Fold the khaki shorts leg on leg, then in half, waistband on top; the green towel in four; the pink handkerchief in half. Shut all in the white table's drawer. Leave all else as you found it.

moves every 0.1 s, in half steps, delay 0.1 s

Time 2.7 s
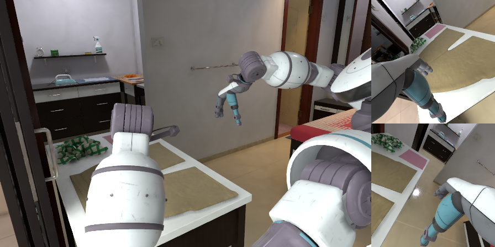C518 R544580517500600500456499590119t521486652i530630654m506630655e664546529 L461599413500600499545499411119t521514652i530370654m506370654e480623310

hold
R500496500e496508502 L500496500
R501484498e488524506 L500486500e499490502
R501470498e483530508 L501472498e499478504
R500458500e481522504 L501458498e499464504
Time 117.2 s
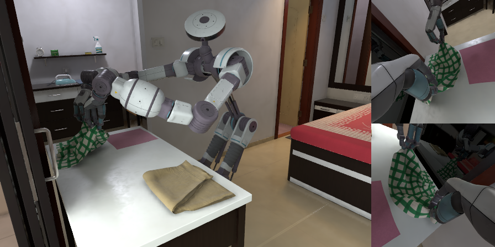C518 R354600607500600500465500406000t521553651i531568654m506568653e400565737 L394595541500600500583500445000t523449651i531430654m506433652e517583529

R492456483500494500500 L503468471500504500500
R492452483 L504468469500504500500
R494452481500496500500e491472474 L503466468
R491452482500496500500 L504462466500504500500
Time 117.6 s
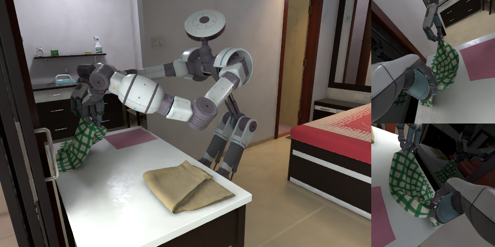C518 R352591604500600500469500405000t521553651i531568654m506568653e399562732 L395589535500600500582500442000t523449651i531430654m506433652e516578528

R491452482502496501500 L507464466500504500500
R491456482500496500500 L505464467
R492458483500496500500 L503470471500502500500
R492468487 L503474475500502500500
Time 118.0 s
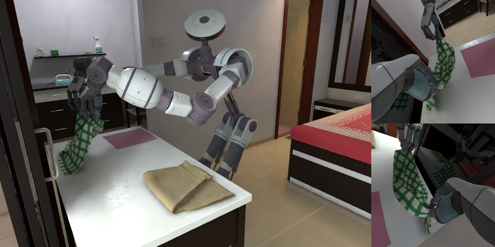C518 R351582600500600500471500404000t521553651i531568654m506568653e397557726 L396582528500600500580500440000t523449651i531430654m506433652e514573527

R496474488500498500500 L501478481
R496484492500498500500 L502486487498502499500
R498488496 L501492491
R498494499 L501494496
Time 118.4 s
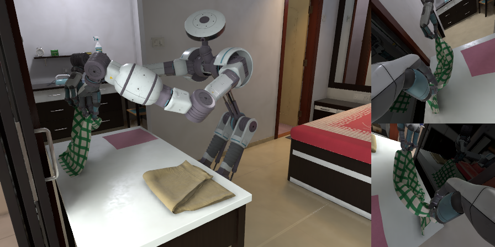C518 R350576598500600500473500404000t521553651i531568654m506568653e397554722 L397577524500600500580500439000t523449651i531430654m506433652e513569527

hold
hold
hold
hold
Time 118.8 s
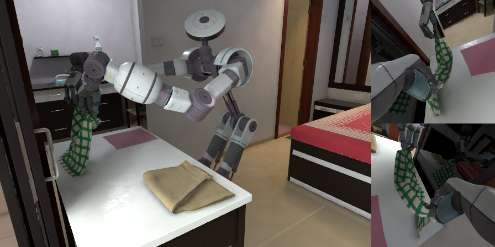C518 R349575597500600500473500404000t521553651i531568654m506568653e396554722 L397577524500600500579500439000t523449651i531430654m506433652e513568527

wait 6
R501496498 L501498498
R501494498 L503494495501500503500
R505486496499498502500 L508486491
R508480496497498501500 L513482487502498504500
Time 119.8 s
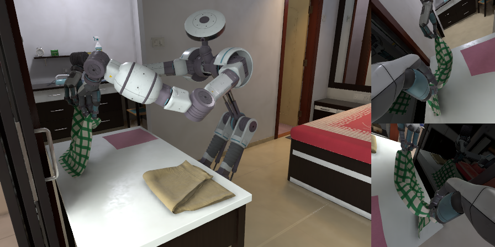C518 R350575597500600500473500404000t521553651i531568654m506568653e396554722 L397576523500600500579500439000t523449651i531430654m506433652e513568526

R512472494497496501500 L516474484
R512470494497496501500 L519472484503498502500
R513468492494496501500 L520468482503498502500
R512468494494498501500e499490504 L521470480502496504500
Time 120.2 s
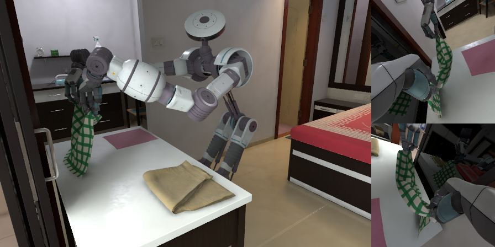C518 R351570596500600498475498403000t521553651i531568654m506568653e396552721 L400571520498600501580503440000t523449651i531430654m506433652e516567525

R512470494494496501500e497484501 L519470479502496504500
R512468494 L520470482502498504500
R512468494496496502500 L518470481503498502500e518486488
R512468494494496501500 L519470479503498502500
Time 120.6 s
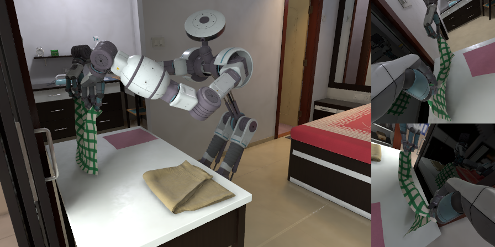C518 R354564595499600495478495403000t521553651i531568654m506568653e396550722 L404565517495600503581506442000t523449651i531430654m506433652e519566523

R512470494 L519468479502496504500
R510468492496498499500 L520468482504498505500
R513466492494496501500 L520470482504498505500
R512468494 L522470479
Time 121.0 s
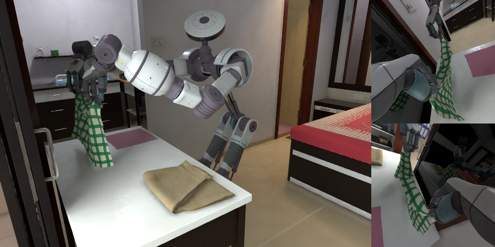C518 R356557593499600492480492402000t521553651i531568654m506568653e396548721 L407559513492600505582509444000t523449651i531430654m506433652e522563520

R512468494496496502500 L521470480502496504500
R510468492496496502500 L518470481
R510472492 L517474482503498502500
R509476494496498499500 L515476486503498502500
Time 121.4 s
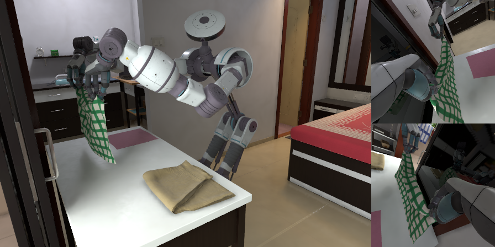C518 R358551592498599489483488402000t521553651i531568654m506568653e396547720 L411553509489599506583512446000t523449651i531430654m506433652e525562519

R507486497 L510486490
R503492499 L505490493
R500496500 L501494498
hold
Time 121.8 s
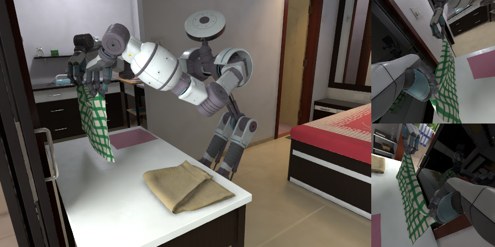C518 R360547591498599487484486402000t521553651i531568654m506568653e396546720 L413550507488599508583514447000t523449651i531430654m506433652e526560518

R500500500
hold
L500500500499500502500
hold
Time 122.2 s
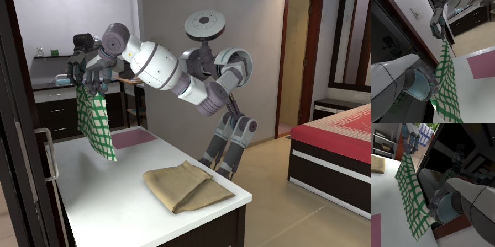C518 R360547591498599487483486402000t521553651i531568654m506568653e396546719 L413549507488599508583514447000t523449651i531430654m506433652e526560518

hold
hold
hold
hold
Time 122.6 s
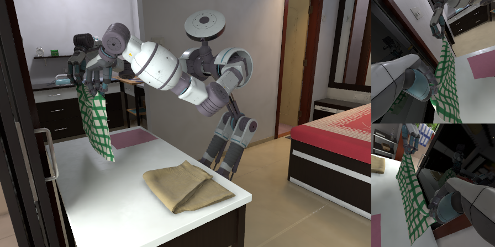C518 R360547591498599487483486402000t521553651i531568654m506568653e396546719 L413549507488599507583514447000t523449651i531430654m506433652e526561518

hold
hold
hold
hold
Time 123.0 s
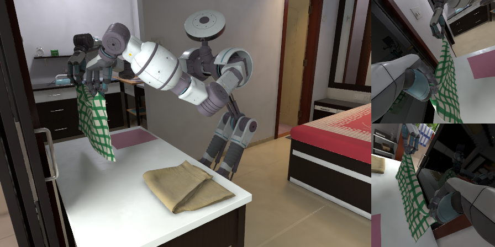C518 R360547591498599487483486402000t521553651i531568654m506568653e396546719 L413549507488599507583514447000t523449651i531430654m506433652e526561518

hold
hold
hold
hold
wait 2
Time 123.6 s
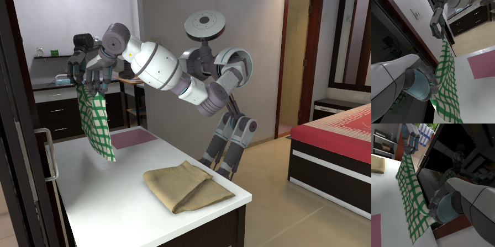C518 R360547591498599487483486402000t521553651i531568654m506568653e396546719 L413549507488599507583514447000t523449651i531430654m506433652e526561518

hold
R502500501 L503500499
R503500502 L506500502
R508500506 L509500504
R512500508502500501500 L512500508499500497500
R515502510 L515502510
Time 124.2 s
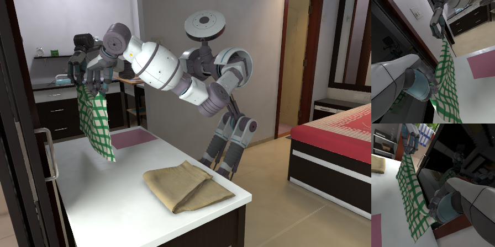C518 R361547591498599487483486402000t521553651i531568654m506568653e396546720 L414549507488599507583514447000t523449651i531430654m506433652e527561518

R518502512503500499500e501494516 L518504512498500496500
R521506515504500498500 L523506513
R523506516 L524506514498500496500
R523512516506498499500 L525510513498500496500
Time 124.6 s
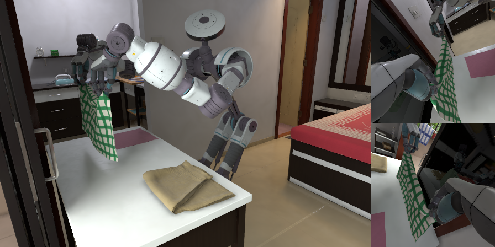C518 R364547594498599488483488402000t521553651i531568654m506568653e396545723 L418550510490599506584512447000t523449651i531430654m506433652e530562517

R520512514 L521512512498500496500
R518514510506500499500 L515516510498500496500
R512518508 L511518505499500494500
R505520503503500499500 L505520503
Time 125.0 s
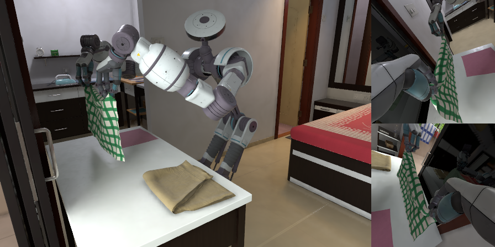C518 R368550597498600491484491402000t521553651i531568654m506568653e396546726 L422553512492600504584509447000t523449651i531430654m506433652e534565516

R498526499503500499500 L500526500499500497500
R493532495 L492532497
R492534494 L490536493
R489536495 L488536492
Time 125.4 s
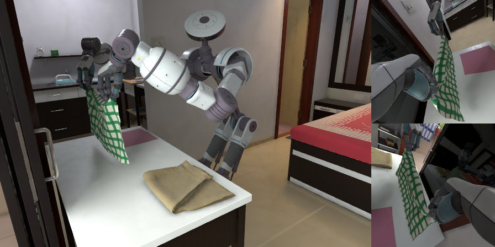C518 R369555597498600493484493402000t521553651i531568654m506568653e396548726 L423557512494600504584507447000t523449651i531430654m506433652e535567516

R487532494 L488532492
R486530493e499506497 L486528493
R485528490 L484526491
R482526488 L481526489e493502503
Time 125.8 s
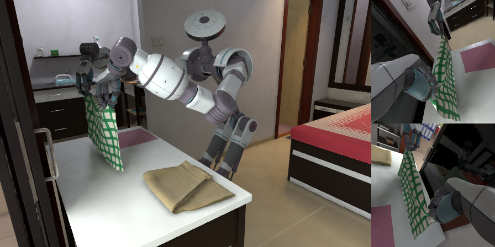C518 R366562595499600493484493402000t521553651i531568654m506568653e396551726 L420564511494600504584507447000t523449651i531430654m506433652e534570517

R480524486 L479524485
R477524487 L479524485
R477524487 L477524487
R477524487 L476524489
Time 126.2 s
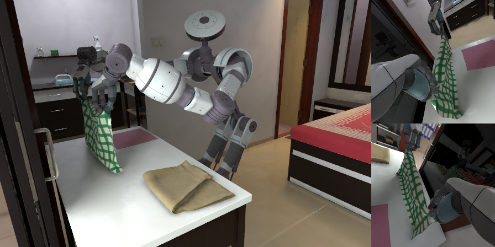C518 R362567593499600493484493402000t521553651i531568654m506568653e396553723 L416569508494600504584507446000t523449651i531430654m506433652e532570518

R479524488 L477524487
R480524486 L480522486
R480522486 L480522486
R479524488 L479524488
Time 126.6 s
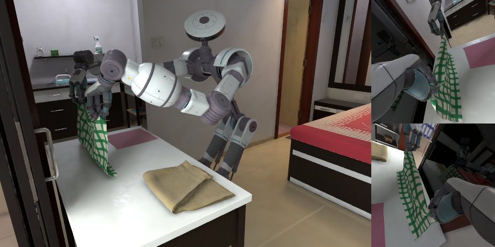C518 R358572590499600493484493402000t521553651i531568654m506568653e396555720 L412574505495600504584507446000t523449651i531430654m506433652e528570519

R479524488 L479524488
R477526487 L477524487499500502500
R479524485 L477522487
R479524488 L480524486
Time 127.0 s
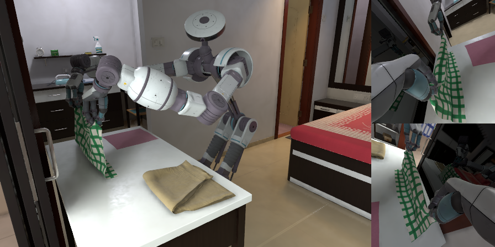C518 R354577587499600493484493402000t521553651i531568654m506568653e397557717 L408579503494600504584507446000t523449651i531430654m506433652e525571521

R479522488 L480522486
R479522488 L479522488
R480522486 L477522487
R479524488e502502487 L477524487
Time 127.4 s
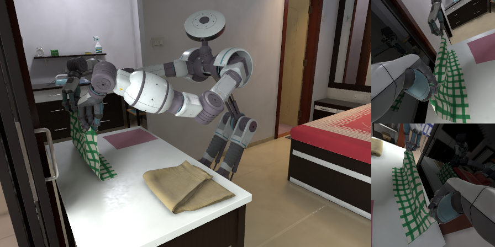C518 R349581585499600493484493402000t521553651i531568654m506568653e397559713 L404584500494600504584507446000t523449651i531430654m506433652e521570522

R477524487 L479524488
R477524487499500502500 L479524488
R480526486 L479524488
R479524488 L479524485
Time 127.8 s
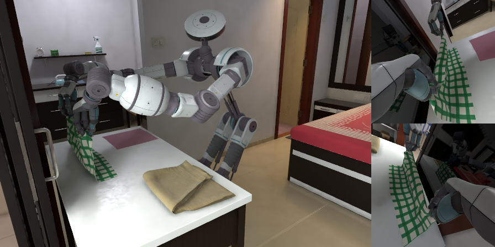C518 R345586582499600493484493402000t521553651i531568654m506568653e397560709 L399589497494600504584507446000t523449651i531430654m506433652e517569525

R479522488 L477522487
R479522488 L479522488
R482520488 L481520489
R484518489 L484518489
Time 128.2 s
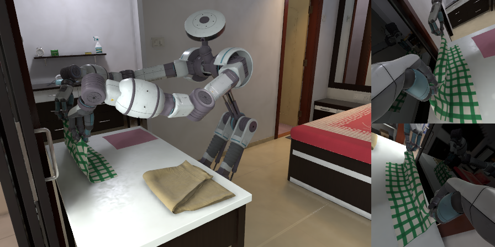C518 R341591579498600493484493402000t521553651i531568654m506568653e398561705 L395593495494600504584507446000t523449651i531430654m506433652e512568527

R485516490 L484514491
R487512494 L487512491
R489510495 L489510495
R491508496 L492508494
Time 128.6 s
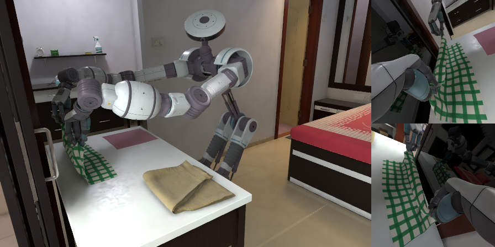C518 R338595577498600493484493402000t521553651i531568654m506568653e398562701 L392597493494600504584507446000t523449651i531430654m506433652e508566529

R493508495 L493506495
R496504495 L496506495500498500500
R498502496 L497504498
R498500499
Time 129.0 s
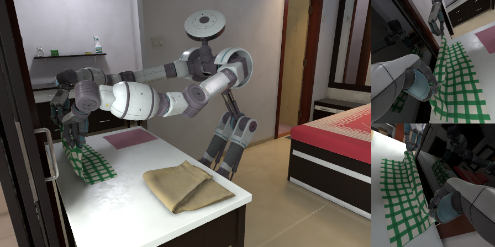C518 R336596576498600493484493402000t521553651i531568654m506568653e399563699 L391598492494600504584507446000t523449651i531430654m506433652e506565530

hold
hold
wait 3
L502500501
R502502501
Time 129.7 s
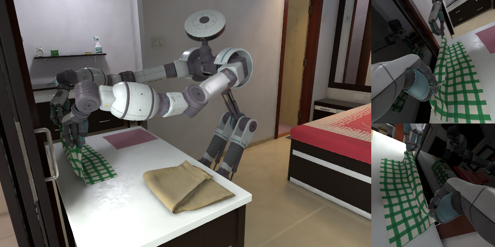C518 R336596576498600493484493402000t521553651i531568654m506568653e399563699 L390598492494600504584507447000t523449651i531430654m506433652e506565530

R503504502501500498500 L505502503500502500500
R503506502 L507504505
R505508503 L511506505500502500500
R507510505503500499500 L513506506498502499500
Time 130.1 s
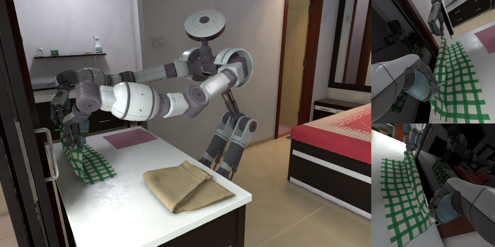C518 R337597577499600494484493402000t521553651i531568654m506568653e399563699 L391599492494600504584507446000t523449651i531430654m506433652e507566530

R508512506 L516506509498504499500
R509512504503498499500 L516508511
R510516507503498499500 L519512511501504498500
R510516507504498498500 L522512510499506497500
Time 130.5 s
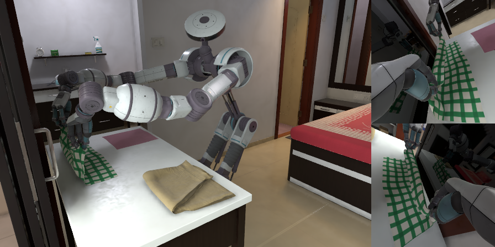C518 R338599578499600495484495401000t521553651i531568654m506568653e399564700 L394600494495600503583506444000t523449651i531430654m506433652e510569528

R510518507504500498500 L522512510499506497500
R510516507504500498500e499498509 L521514512e525516488
R510516507 L521514512500504500500
R509514508504498501500 L524514511498506499500
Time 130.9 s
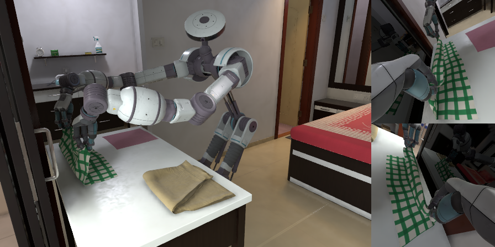C518 R340603579500600498485498401000t521553651i531568654m506568653e399565702 L398603496496600502581505442000t523449651i531430654m506433652e515573527

R512518508506498499500 L523514513499506497500
R510516507 L521514512499506497500
R512516508503500499500 L522516510501506498500
R512516508503500499500 L525518513500506500500
